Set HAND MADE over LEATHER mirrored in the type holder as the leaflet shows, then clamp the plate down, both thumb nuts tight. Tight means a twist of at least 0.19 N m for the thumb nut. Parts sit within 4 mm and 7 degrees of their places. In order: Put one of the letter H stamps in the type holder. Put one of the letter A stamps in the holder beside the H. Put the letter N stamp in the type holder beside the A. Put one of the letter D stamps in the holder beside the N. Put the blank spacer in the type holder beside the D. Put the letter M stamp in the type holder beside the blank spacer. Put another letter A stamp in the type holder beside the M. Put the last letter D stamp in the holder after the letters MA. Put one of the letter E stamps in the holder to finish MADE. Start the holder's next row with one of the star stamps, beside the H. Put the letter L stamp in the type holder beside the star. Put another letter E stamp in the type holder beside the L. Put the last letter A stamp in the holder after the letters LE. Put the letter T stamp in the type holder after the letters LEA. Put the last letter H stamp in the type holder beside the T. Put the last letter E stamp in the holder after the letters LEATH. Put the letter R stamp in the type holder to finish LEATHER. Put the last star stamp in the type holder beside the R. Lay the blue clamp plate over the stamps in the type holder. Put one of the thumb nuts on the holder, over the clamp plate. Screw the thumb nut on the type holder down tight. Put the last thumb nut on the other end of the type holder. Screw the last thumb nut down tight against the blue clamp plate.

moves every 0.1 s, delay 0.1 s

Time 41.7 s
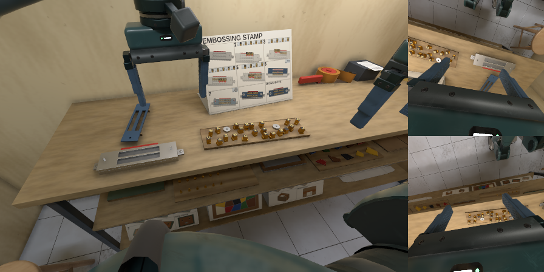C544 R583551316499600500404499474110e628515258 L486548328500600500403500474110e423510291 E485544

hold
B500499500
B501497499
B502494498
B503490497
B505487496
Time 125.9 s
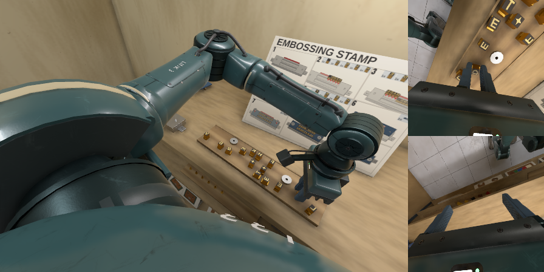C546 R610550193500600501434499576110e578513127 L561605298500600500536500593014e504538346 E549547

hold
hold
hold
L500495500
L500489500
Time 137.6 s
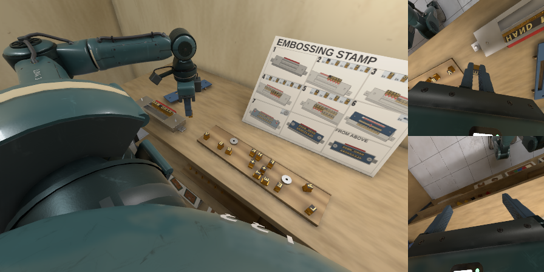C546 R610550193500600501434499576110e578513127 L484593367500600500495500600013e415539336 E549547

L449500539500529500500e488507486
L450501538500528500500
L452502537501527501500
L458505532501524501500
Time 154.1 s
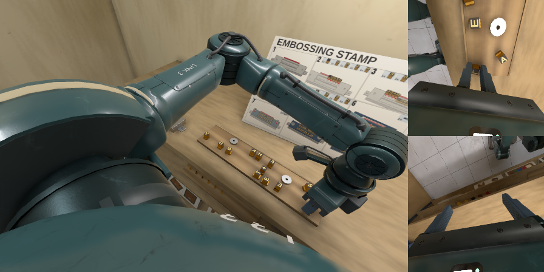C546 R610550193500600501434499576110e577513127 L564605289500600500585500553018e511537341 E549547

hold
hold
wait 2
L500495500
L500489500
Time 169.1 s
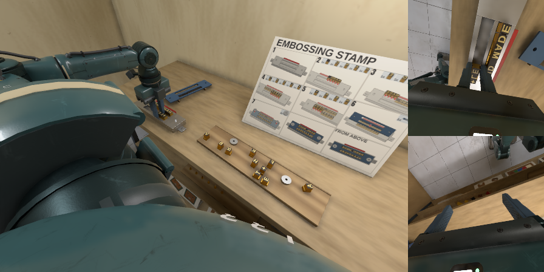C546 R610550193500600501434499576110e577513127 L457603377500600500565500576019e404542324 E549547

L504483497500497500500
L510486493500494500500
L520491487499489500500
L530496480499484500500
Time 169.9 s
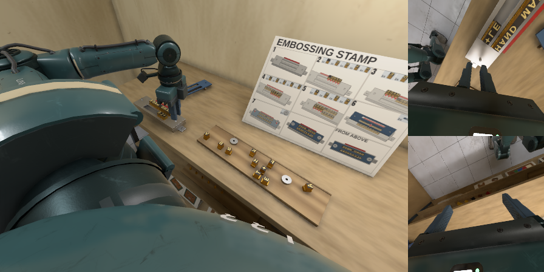C546 R610550193500600501435499576110e577513127 L478596362500600500529500596019e409541330 E549547

L553499464500470500500
L553500464499470499500
L554500464499470499500
L553500464500470500500e555490528
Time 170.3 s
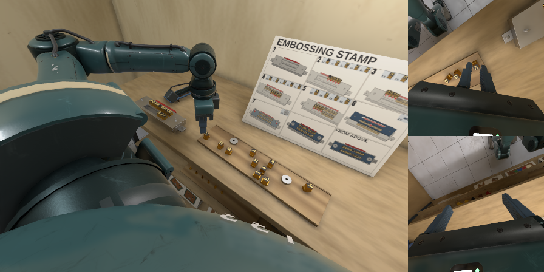C546 R610550193500600501435499576110e577513127 L502596347500600500485500599019e424538343 E549547

L553500464500470500500e561487524
L553500464500470499500e565490518
L553500465500470499500
L554499465500470499500
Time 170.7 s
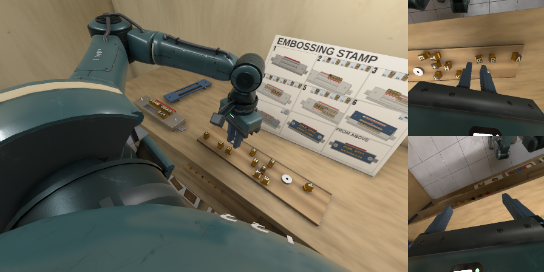C546 R610549193500600501435499576110e577513127 L524596331499600500444500583019e450533353 E549547

L554499465500470499500
L553500464499470499500
L553501464499471499500e564498488
L552502466500471499500e560497483
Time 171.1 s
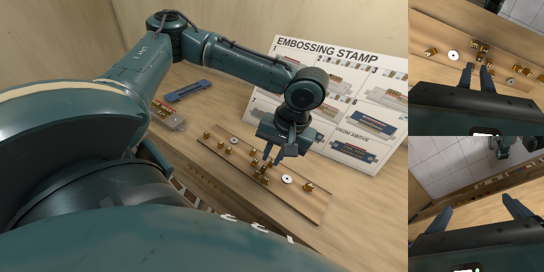C546 R610549193500600500435499576110e577513127 L548595315499600500414500551019e480531354 E549547

L546504471500474499500e551500481
L538508476500479500500
L527508484500485499500
L516507490500491499500
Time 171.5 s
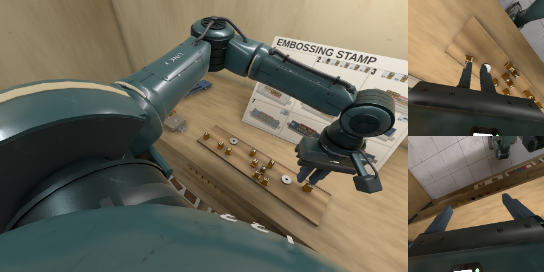C546 R610550193500600501434499576110e577513127 L566599303499600500402499518019e503532346 E549547

L508503497500496499500
hold
hold
hold
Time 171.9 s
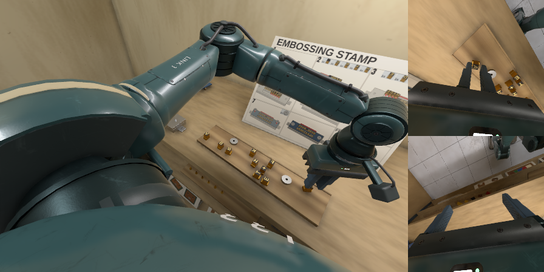C546 R610550193500600501434499576110e577513127 L569600301500600500401500513019e508533343 E549547

L500504500500499500500
L500508500
L500510500
L500510500
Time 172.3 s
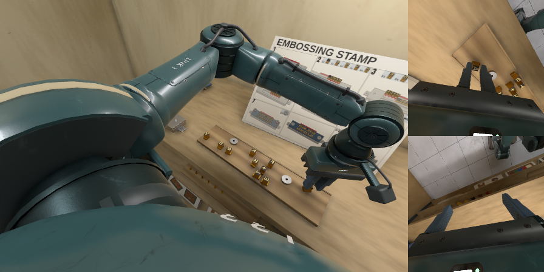C546 R610550193500600501435499576110e577513127 L569602301500600500401500512019e508534343 E549547

L500508500
L500506500
hold
L500501500
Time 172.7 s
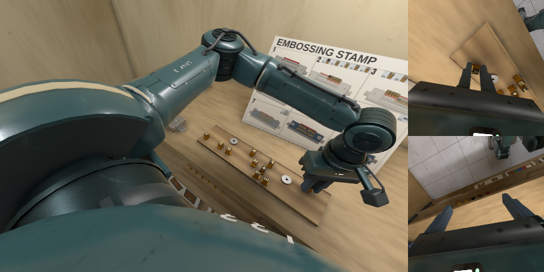C546 R610550193500600501435499576110e577513127 L569605301500600500401500512019e508536343 E549547

L500500500500500500481
hold
hold
hold
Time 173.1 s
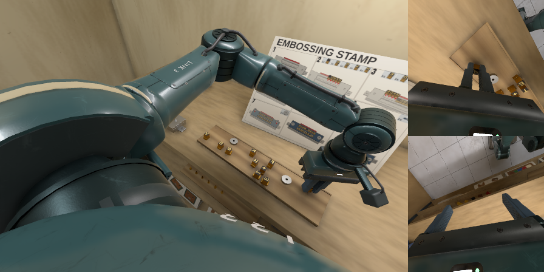C546 R610550193500600501434499576110e577513127 L569605301500600500401500512013e508536343 E549547

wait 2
L500495500
L500489500
L500481500
L499477501500501500500
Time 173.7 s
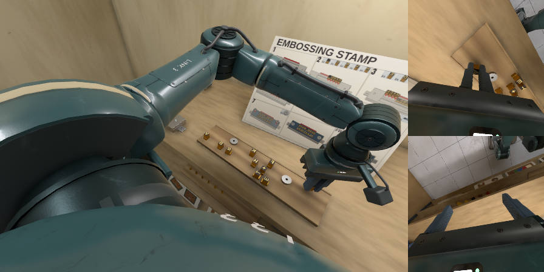C546 R610550193500600501434499576110e577513127 L569602301500600500401500512013e508535343 E549547

L497477503500502500500e495486502
L492482506500504500500e491487504
L484489510500508500500
L476495516500513500500
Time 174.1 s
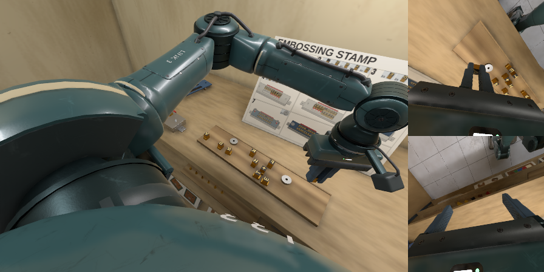C546 R610550193500600501434499576110e577513127 L566593303500600500401500517013e505530345 E549547

L467499523500518500500
L459500528500522500500
L453500532500525501500
L449500535500527501500e438502513
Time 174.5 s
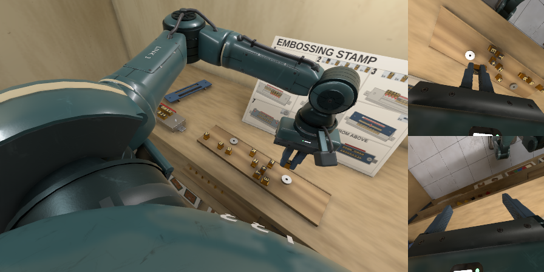C546 R610550193500600501435499576110e577513127 L551593313501600500410501544013e489530351 E549547

L447500536500528501500e433503508
L446500536500529501500e433504501
L446500536500529501500e431506495
L447500536500529500500e432508488
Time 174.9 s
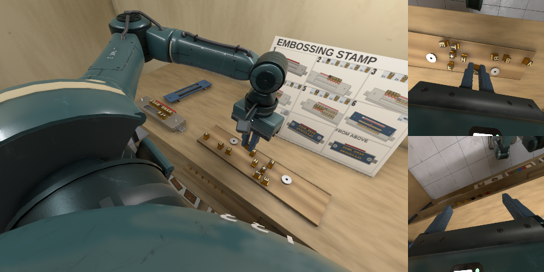C546 R610550193500600501434499576110e577513127 L528593329500600499437501578013e461532355 E549547

L447500537500528500500e435509482
L446501537500528501500e439509476
L446500537501529501500
L447500537501529501500
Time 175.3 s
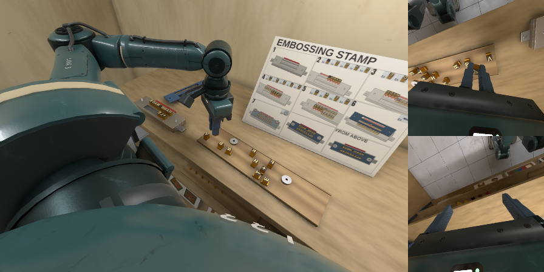C546 R610550193500600501434499576110e577513127 L505593345501600499475501597013e432536347 E549547

L447500537500529501500
L446500537500529500500
L446500537501529500500
L447500537501528501500e478507476
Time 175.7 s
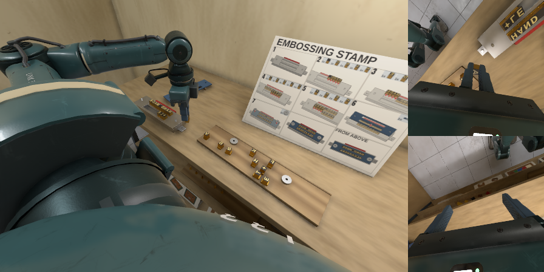C546 R610550193500600501435499576110e577513127 L481593360501600499518501598013e413539334 E549547

L451501534500526501500e484506482
L456502531500524500500e489505486
L464505525501520500500
L473508520501516500500
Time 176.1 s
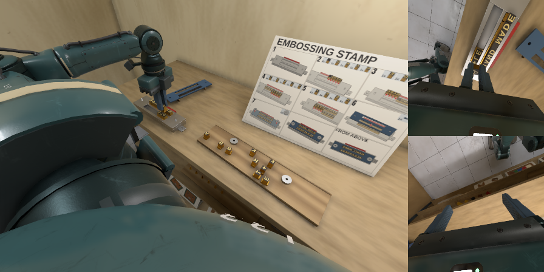C546 R610550193500600501435499576110e577513127 L461593374501600499553501585013e405542325 E549547

L481509514500511501500
L489507509500506501500
L495503504
L498501501501501500500
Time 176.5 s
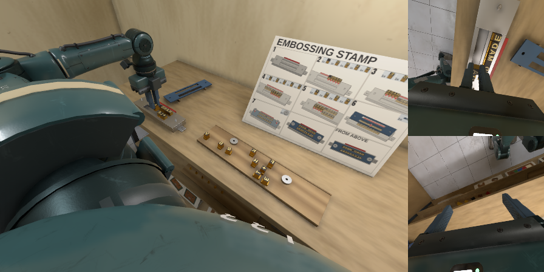C546 R610550193500600501434499576110e577513127 L454597380500600499564501577013e404542324 E549547

L500500500
hold
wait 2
L500501500
L500503500
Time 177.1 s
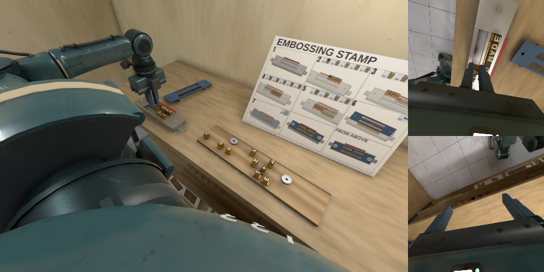C546 R610550193500600501434499576110e577513127 L454597380500600500565500576013e404542323 E549547

L500505500
L500505500
L500505500
L500506500
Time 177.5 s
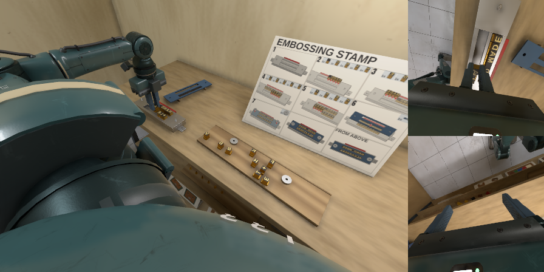C546 R610550193500600501434499576110e577513127 L454599380500600500565500576013e404542323 E549547

L500506500
L500505500
L500505500
L501505500
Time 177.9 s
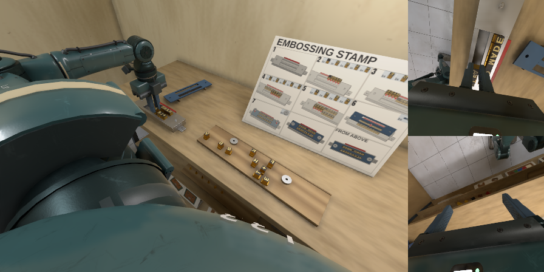C546 R610550193500600501434499576110e577513127 L454601380500600500565500576013e404542324 E549547

L502504499
L502503498
L501502499
hold
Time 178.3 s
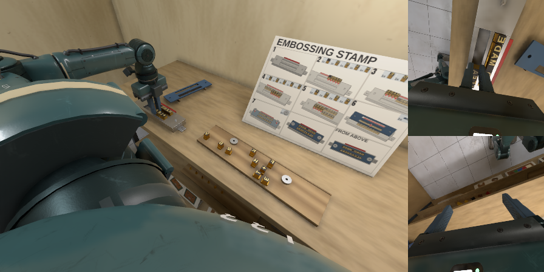C546 R610550193500600501435499576110e577513127 L454603379500600500564500577013e404541324 E549547

hold
L500501499499500500510
L500501499499500500506
L500500500500500500500
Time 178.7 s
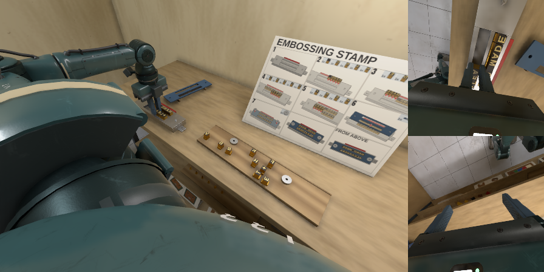C546 R610550193500600501435499576110e577513127 L454603379500600499564501576018e404541324 E549547

L500493501
L501486500
L504484497500498500500
L508486494500495500500
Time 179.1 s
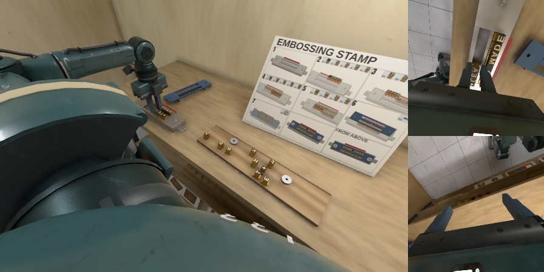C546 R610550193500600501434499576110e577513127 L454600379500600499564501576019e404541324 E549547

L517491487500490500500e502503502
L527496479500486500500e503502504
L538498472500481500500e506500508
L545499465500476500500
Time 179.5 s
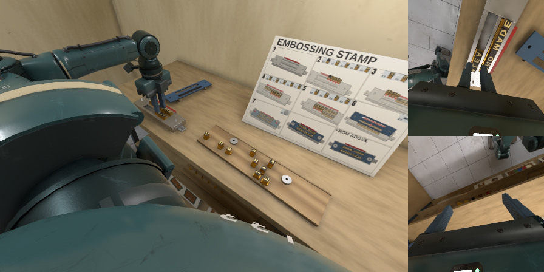C546 R610550193500600501434499576110e577513127 L462596373500600499553500585019e405542325 E549547

L549500462500473500500
L551501460499472500500
L551500460499472500500
L551500460500472500500
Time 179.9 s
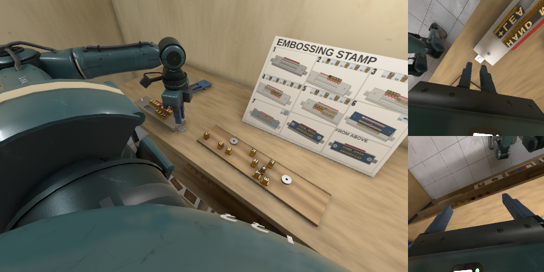C546 R610550193500600501435499576110e577513127 L482596357500600500518500598019e411540333 E549547

L551500460500472499500
L551500460499472499500e549491529
L551500459499471499500e555490529
L551499459500471500500e562489526
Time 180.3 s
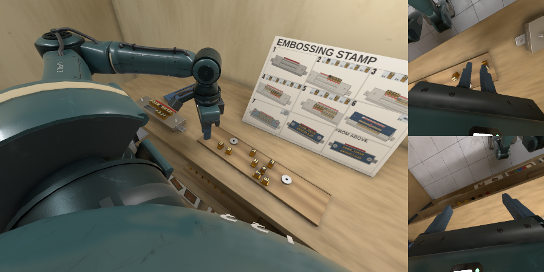C546 R610550193500600501435499576110e577513127 L504596340500600500476500597019e429537346 E549547

L549500459500472500500e566491520
L548502460500473499500e569492512
L543505464499476499500e561497506
L536507471499480499500
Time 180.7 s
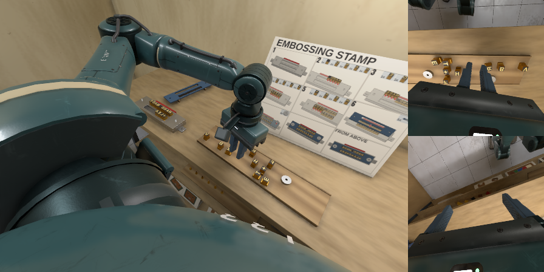C546 R610550193500600501434499576110e577514127 L525597322500600500439499579019e458533355 E549547

L525508480499486499500
L515507488500491499500
L508504494
L503501498500499500500
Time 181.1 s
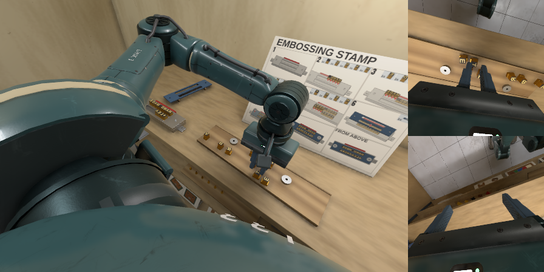C546 R610550193500600501435499576110e577513127 L537600313500600500423500564019e475534355 E549547

hold
hold
L500500500500504500505
L500500500500509500500
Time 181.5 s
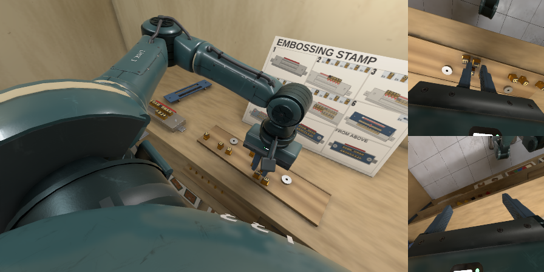C546 R610550193500600501434499576110e577513127 L537600312500600500422500563019e476534355 E549547

L499500501500516500500
L498500501500524500500
L498500501500534500500
L498500501500540500500e496497501
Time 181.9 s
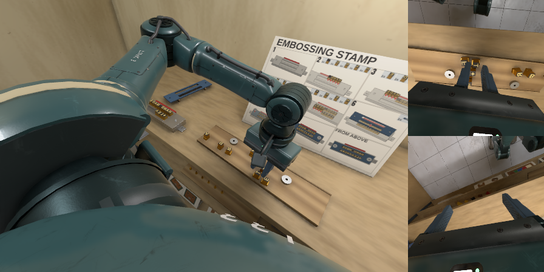C546 R610550193500600501434499576110e577513127 L537600312500600500439500579024e476534355 E549547

L497500501500543500500
L497500501500543500500
L498500501500537500500
L499500500500529500500
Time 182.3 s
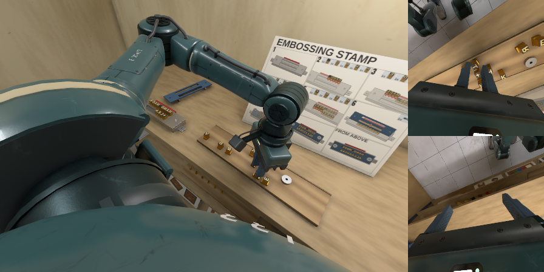C546 R610550193500600501434499576110e577513127 L536600313500600500497500600024e474534355 E549547

L499500500500520500500
L499500500500512500500
L499500500500506500500
hold
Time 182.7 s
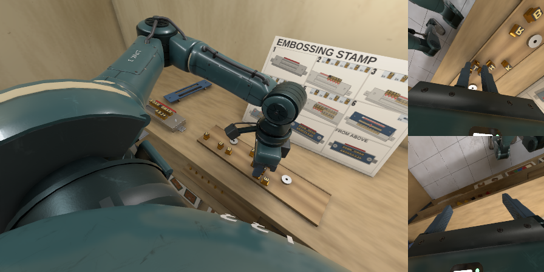C546 R610550193500600501435499576110e577513127 L535600313500600499530500596024e474534355 E549547

hold
L500503500
L500507500e503499499
L500509501
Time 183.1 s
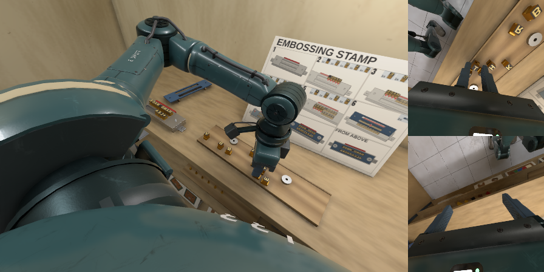C546 R610550193500600501434499576110e577513127 L535600313500600500531500595024e474534355 E549547

L500509501
L500508500
L500506500
L500504500
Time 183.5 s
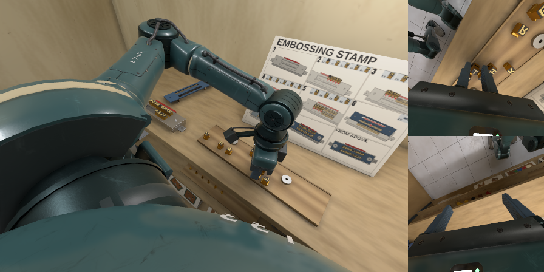C546 R610550193500600501434499576110e577513127 L535604313500600499531500595024e474535355 E549547

hold
hold
L500500500500500501476
hold
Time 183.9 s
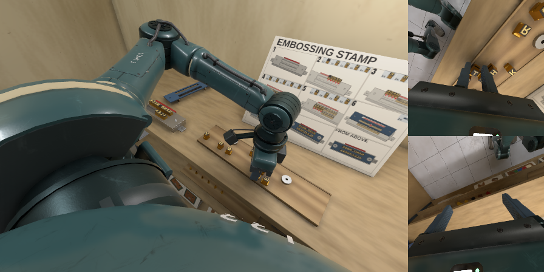C546 R610550193500600501435499576110e577513127 L535605313500600499531500595024e474536355 E549547

hold
hold
hold
hold
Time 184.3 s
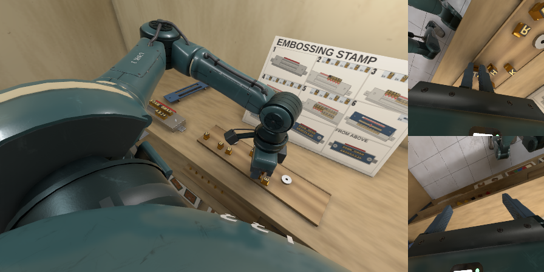C546 R610550193500600501434499576110e577513127 L535605313499600499531501595013e475536355 E549547

L500496500
L500492500
L500485500
L500480500
L499484501500504500500
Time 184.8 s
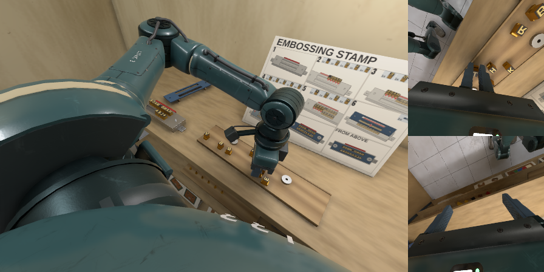C546 R610550193500600501434499576110e577513127 L535602313499600499531501595013e474534355 E549547

L498493503500510500500
L496499505500517500500
L495501507500522500500
L495502506500520500500
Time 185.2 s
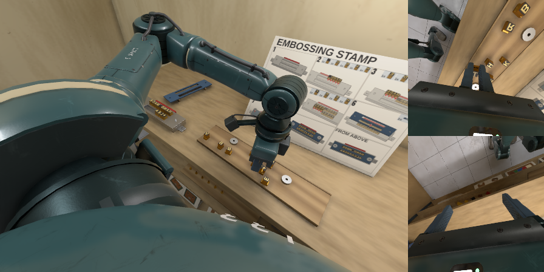C546 R610550193500600501434499576110e577513127 L534598314499600500544501590013e472533355 E549547

L497501504500513500500
L499501502500507500500
hold
hold
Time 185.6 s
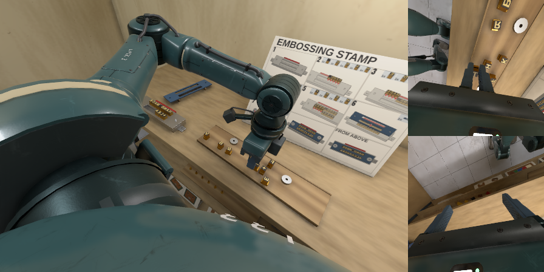C546 R610550193500600501435499576110e577513127 L533598316499600500563501578013e469533355 E549547

hold
L500501500
L500503500
L500505500
L500506500
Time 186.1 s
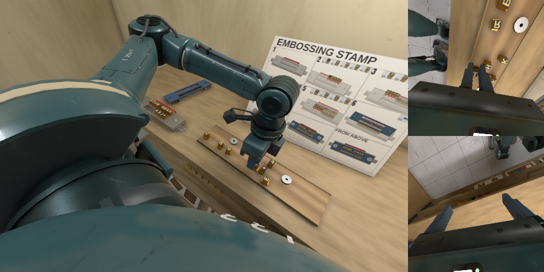C546 R610550193500600501434499576110e577513127 L533599316499600500563501578013e470534355 E549547

L499506499
L499506499
L500505500e501499500
L501505501
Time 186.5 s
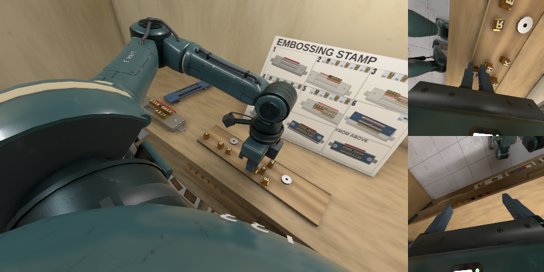C546 R610550193500600501435499576110e577513127 L533602316499600499563501578013e470535355 E549547

L500506500
L500506500
L500504500
L500504500
